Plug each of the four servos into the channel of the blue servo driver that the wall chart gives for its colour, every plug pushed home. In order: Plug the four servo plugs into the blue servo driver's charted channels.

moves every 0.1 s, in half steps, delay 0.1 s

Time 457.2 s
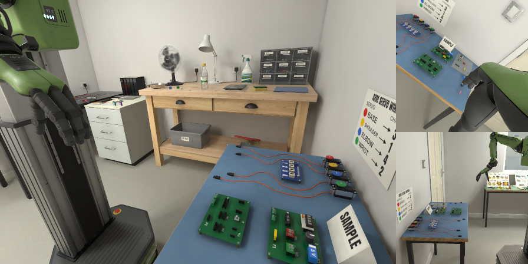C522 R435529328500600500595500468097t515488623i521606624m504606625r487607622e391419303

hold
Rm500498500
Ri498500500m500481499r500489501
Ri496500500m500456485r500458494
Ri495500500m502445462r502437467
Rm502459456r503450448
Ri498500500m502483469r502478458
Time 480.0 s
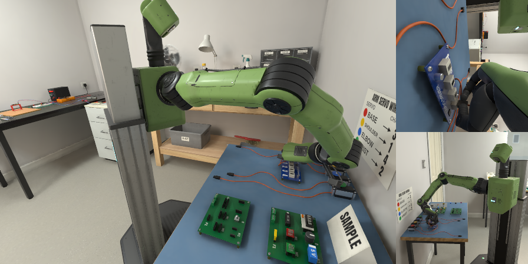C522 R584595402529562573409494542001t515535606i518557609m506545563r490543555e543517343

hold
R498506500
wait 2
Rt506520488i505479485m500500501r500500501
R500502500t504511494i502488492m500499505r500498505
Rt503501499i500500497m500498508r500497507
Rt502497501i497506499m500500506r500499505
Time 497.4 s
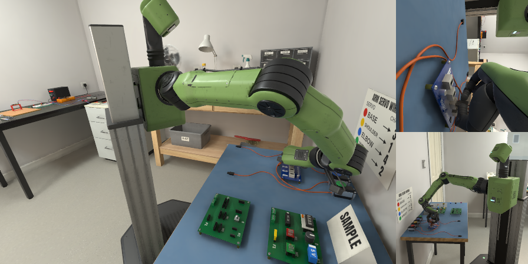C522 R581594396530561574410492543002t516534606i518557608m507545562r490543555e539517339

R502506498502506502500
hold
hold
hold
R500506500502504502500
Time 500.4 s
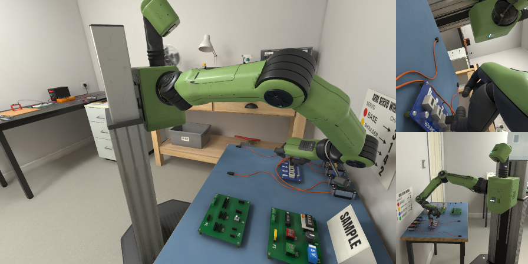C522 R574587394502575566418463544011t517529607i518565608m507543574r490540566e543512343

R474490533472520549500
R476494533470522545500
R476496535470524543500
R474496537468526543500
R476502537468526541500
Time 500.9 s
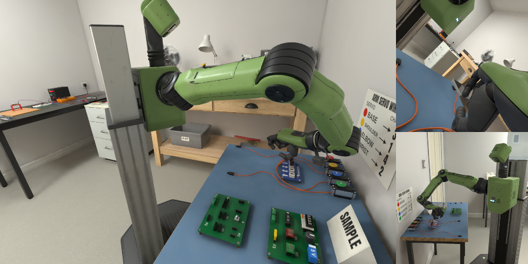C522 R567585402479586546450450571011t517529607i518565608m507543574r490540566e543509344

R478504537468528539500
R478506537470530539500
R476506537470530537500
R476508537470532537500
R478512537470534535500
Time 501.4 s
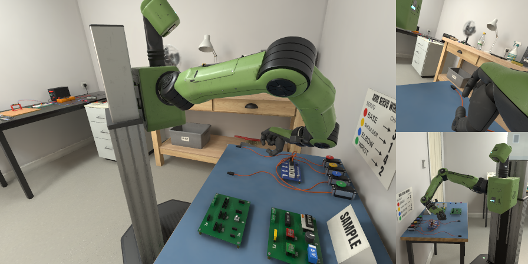C522 R559587411457586529488463592011t517529607i518565608m507543574r490540566e544507345

R478516535472536535500
R476518533474538535500
R477522531476538535500
R477524527479536531500
R481522519483530523500
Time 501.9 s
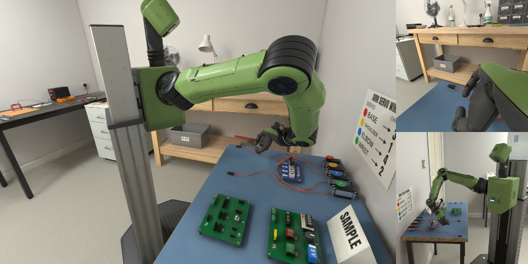C522 R553591420439575526528490595011t517529607i518565608m507543574r490540566e544508346

R485516511487522515500
R492510506
hold
R502500500500500500500
hold
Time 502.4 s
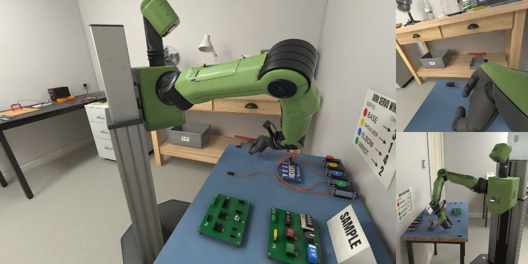C522 R550594422436571529541500591011t517529607i518565608m507543574r490540566e545509345

B500500501
B500500511
B500500529
R500500502 B500500545
B500500551
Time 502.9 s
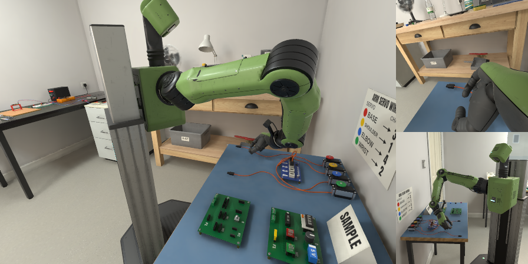C522 R550594428434571525536500593011t517529607i518565608m507543574r490540566e551509353

B500500545
B500500529
hold
hold
hold
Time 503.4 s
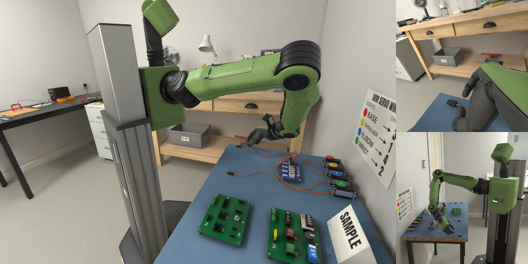C522 R550594439432571517525500597011t517529607i518565608m507543574r490540566e558509363

hold
hold
R489512514497498485500
R477524524494498472500
R471528529493508474500
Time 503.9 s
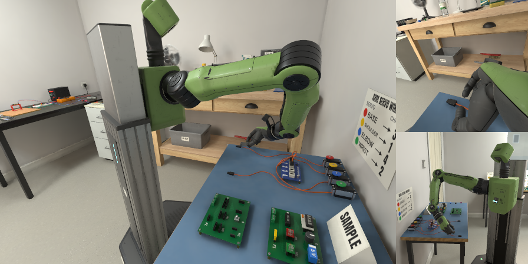C522 R549596440437576516524500597011t517529607i518565608m507543574r490540566e558507364

R474528525494524480500
R480524516495528487500
R486516509496524491500
R492510507499518494500
R495508503499512496500
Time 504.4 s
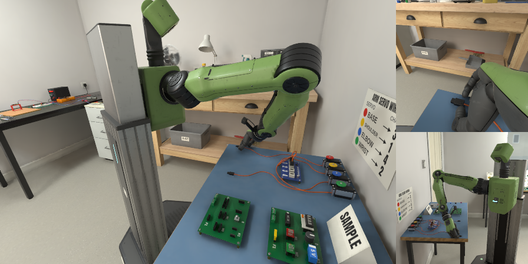C522 R544602445452585522542500591011t517529607i518565608m507543574r490540566e557512360

hold
R500502500500502500500
R500502500i499500500
Rt500505500i500495500
hold
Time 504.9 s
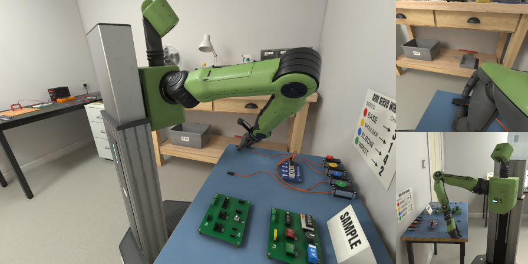C522 R544603446454585524546500589011t517529606i518565608m507543574r490540566e556512360

hold
Ri501495500
Ri501495500
Rt500502500i501495500
Rt500500501i500499500
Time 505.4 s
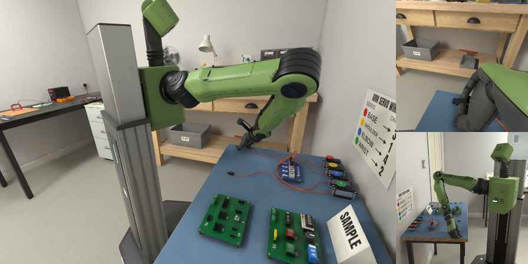C522 R544603446454585524546500589003t518534606i519558608m507543574r490540566e556513359

Rt500502499i500497498m500500499r500500499
Rt500506497i501493496m500500497r500500497
Rt501509495i502490494
R500498500500496502500m500500497r500500497
R500492500502490502500t500510495i501489495m500500497r500500497
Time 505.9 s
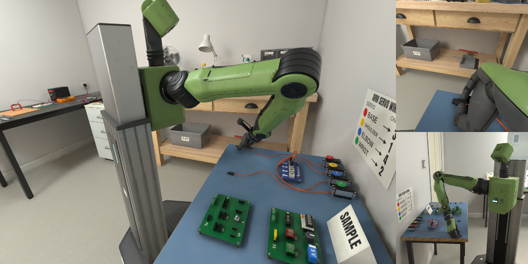C522 R544603446454585524546500589001t518535606i520557607m507543572r490540563e557512360

R504484501503486507500t500507497i500492497m500500497
R508474500503484515500t500504498i500495498m500500497r500500497
R513464497504482519500i501495497m500500497r500501497
R522456492506482520500m500500497
R529456488506484518500m500500497r500501498
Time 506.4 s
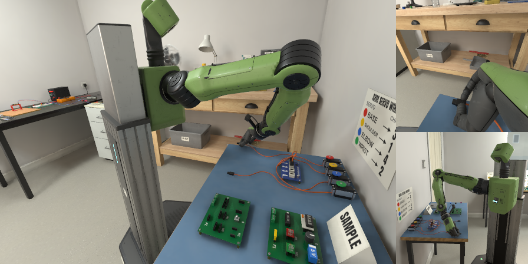C522 R546596445441579519532501595002t518534606i518557608m507544567r490541559e558506364

R532464484505488513500
R525476487502494509500t500506497i501494496m500501498r500501498
R513488495501498504500t500504498i501495497m500501498
Rr500501499
Rm500501499r500501499
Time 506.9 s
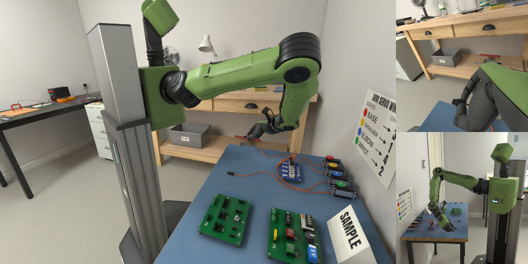C522 R551589442433573517526501597002t518534606i518557608m507544563r490542556e558505364

hold
hold
hold
R500502500
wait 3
B500500496
B500500482
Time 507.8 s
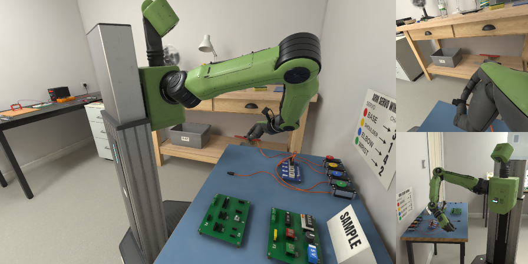C522 R551589442434573517526501597003t518534606i518557608m507545562r490543555e557505364

B500500463
B500500448
R500500498 B500500443
B500500448
B500500461
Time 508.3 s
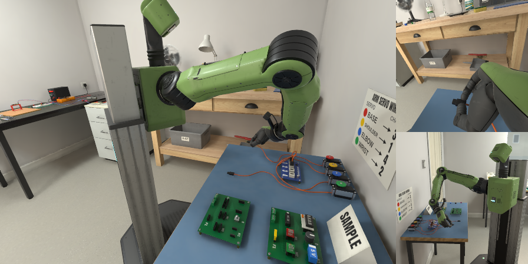C522 R552589424438573529542501591003t518534606i518557608m507545562r490543555e544505346

B500500479
hold
R498500502
hold
hold
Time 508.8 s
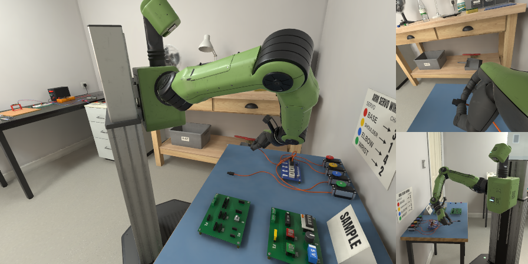C522 R551589421438573531545501589003t518534606i518557608m507545562r490543555e541505343

hold
R502494498504490492500
R504486496510480482500
R508482490516470474500
R512482480520464466500
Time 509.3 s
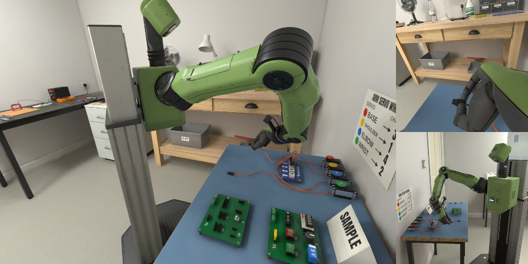C522 R552587419443578528532490594003t518534606i518557608m507545562r490543555e540504343

R516484474524462464500
R516488470526462464500
R518492468526464462500t500505498
R520490468526464462500t500504498
R520492466528466462500
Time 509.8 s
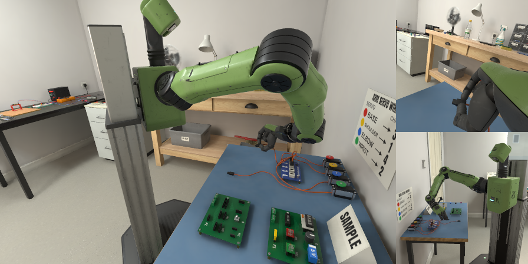C522 R558584412463588531491463593003t518534606i518557608m507545562r490543555e539505341

R522496466528468462500
R524498464530470462500
R522500464530472460500t500506498i501494497
R524500466530474458500t501507497i502493496
R524500466528476456500t500506497i501494496
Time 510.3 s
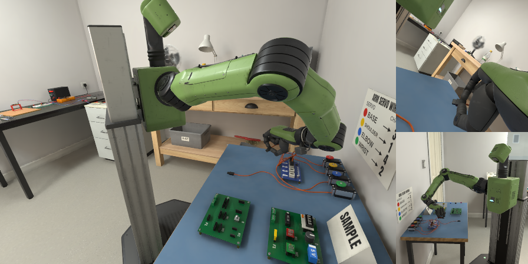C522 R565584403486586548452451573002t517534606i519557608m507545562r490543555e537509338

R524504466528476456500t501505498i501494497
R526506464526478454500t500504498i500495497
R528510466526480452500i501495497
R528510468524482450500
R530514472522484448500
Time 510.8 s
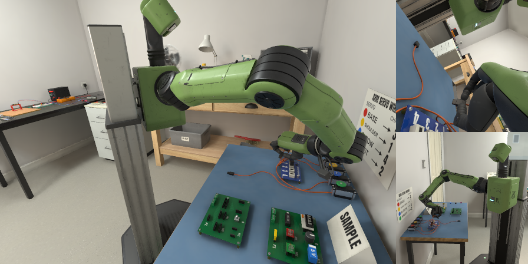C522 R573585394510573568421465550003t517534606i518557608m507545562r490543555e536512337

R532516476518486448500
R528516484510490458500
R520512492504494470500
R510506498502496484500
hold
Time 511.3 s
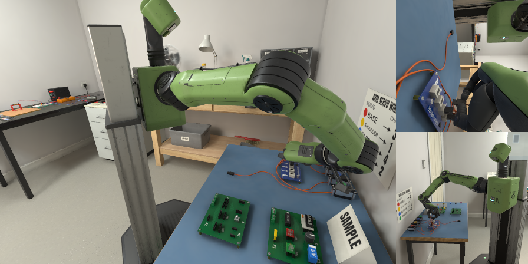C522 R579588390526560576409489540003t517534606i518557608m507545562r490543555e536514336

hold
R500508500498504500500
R500516500
R498520500498504498500
R498518500498502498500
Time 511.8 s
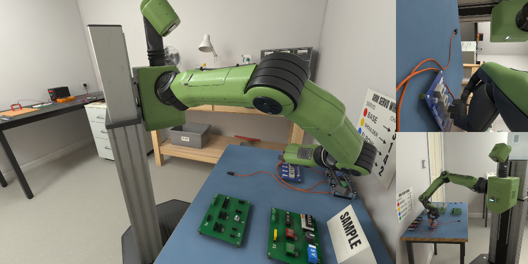C522 R579590390528560575410490542003t517534606i518557608m507545562r490543555e536515336

R500512502498500498500
R500508502498500498500
hold
R500502502
R500502500
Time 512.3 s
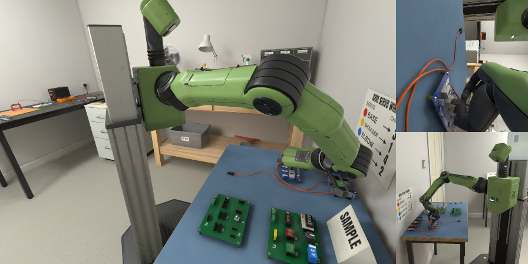C522 R579592390530561574410492543003t517534606i518557608m507545562r490543555e537515336

R500502498
hold
hold
R502502502
Rt501505498
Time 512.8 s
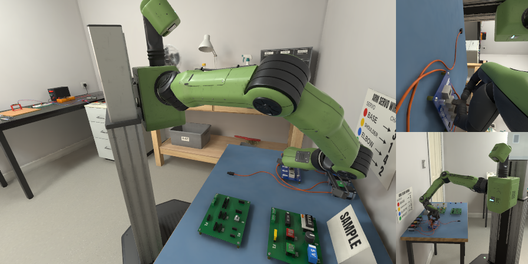C522 R579593390530561574410492543002t517534606i518557608m507545562r490543555e537515336

Rt501506497i501493496
Rt502507497
Rt501504498i501495497
hold
Rt501506498i501494497
R498500500t502509496i502491495m500500501r500500501
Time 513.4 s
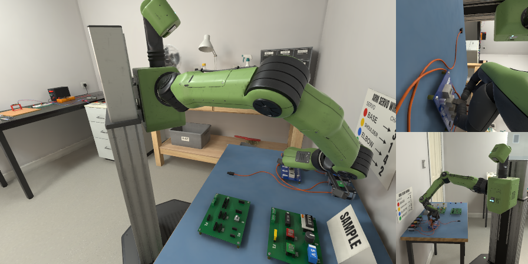C522 R579593390530561574410492543003t517534606i518557608m507545562r490543555e537515336

Rt502510495
R498502498t502511495i502490495
Rt502513494i502488493
R498504498t502515492i502485491m500500499r500500499
R498504498t503517490i503483489
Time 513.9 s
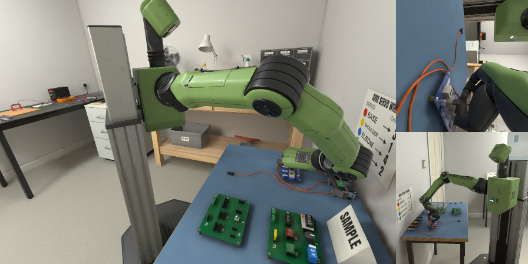C522 R579593390529561574410492542002t517535606i519557608m507545563r490543556e537516336

R498506498t503519489i503481487
R498506496t504521487i503480485
R498508498498500500500i504479484
R500508498498502498500t506521486
R500510498498502498500
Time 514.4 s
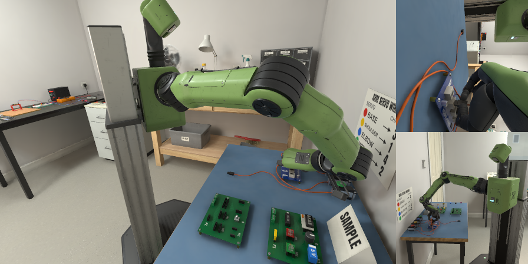C522 R579594390530561573410493543002t515535606i519557608m507545562r490543555e537515336

R500510498
R500512498498500500500
R500512498
hold
hold
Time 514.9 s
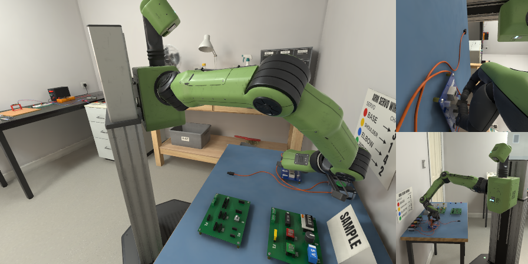C522 R579595390530562573410494543002t515535606i519557608m507545562r490543555e537515337

R500504500t505517490i503483489
R500502500t502506497i501494497
Rt500499500i500501500
Rt500498500i500502500
Rt500496500i500504500
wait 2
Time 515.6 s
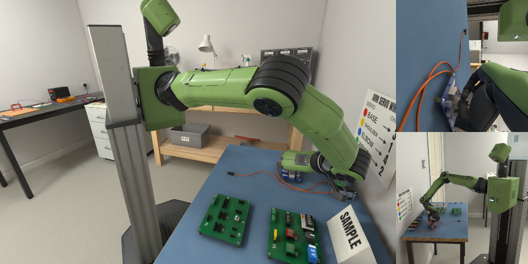C522 R579595389530562573410494543006t515532606i519560609m507545562r490543555e537515337

R500500502t501500500i499502499m500499505r500498504
Rt502501500m500499506r500497506
R500498500t502498500i499504499m500500506r500498508
R498492494498496506500i499503500m500500506
R494484490496494514500m500499505r500500504
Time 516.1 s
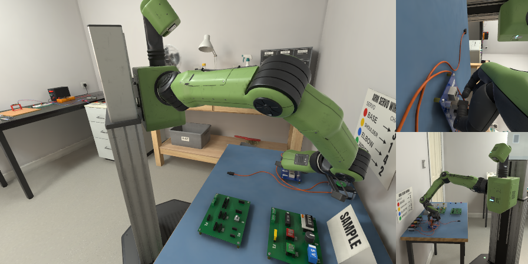C522 R579595389530562573410493543009t517530606i518564607m507544569r490540563e537515337

R488474486496490522500m500499504
R480466486494488530500r500500502
R472466496490496542500
R466470510484506550500
R464478522478510552500
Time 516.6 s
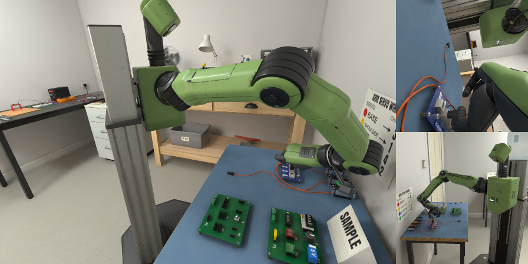C522 R573588387507572569413471539011t517529606i517565608m507543574r490540566e540511340

R464484528472512552500
R466490534468514548500
R468494536466516546500
R468498538464516542500
R468502538464518540500
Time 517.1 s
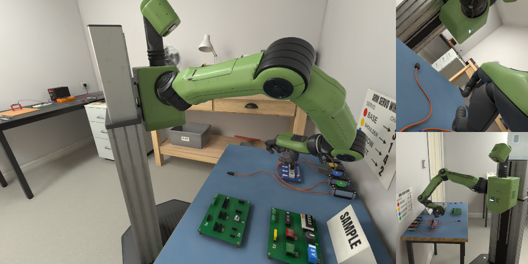C522 R563585395479585547438451561011t517529606i517565608m507543574r490540566e542507344

R468504540462520536500
R468504540460520534500
R468508540460522532500
R468510540460524530500
R468514538462526528500
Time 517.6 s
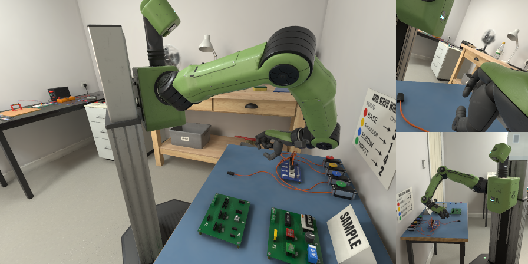C522 R553587404456587522467462586011t517529606i517565608m507543574r490540566e546502349

R468518538462528526500
R466522536462532524500
R468524532464532522500
R476522522472526516500
R484520514482516510500
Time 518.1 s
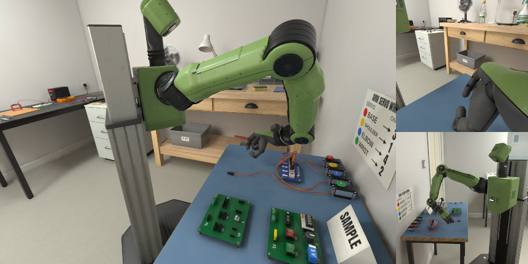C522 R544592413441580506498491600011t517529606i517565608m507543574r490540566e548500354

R492510508492508504500
hold
R500498500
hold
B500500498
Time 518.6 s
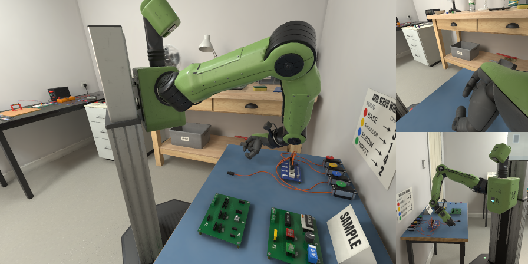C522 R542594414439579505503497600011t517529606i517565608m507543574r490540566e549500354

B500500490
B500500474
R500500498 B500500457
B500500444
B500500436
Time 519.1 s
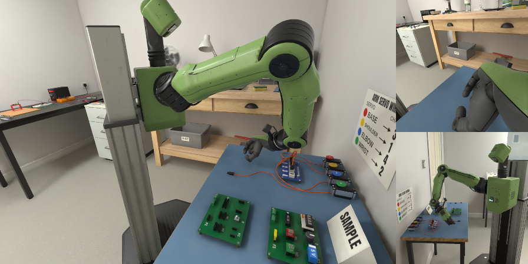C522 R540594406439579510512496599011t517529606i517565608m507543574r490540566e539500344

B500500434
B500500439
B500500449
B500500464
B500500482
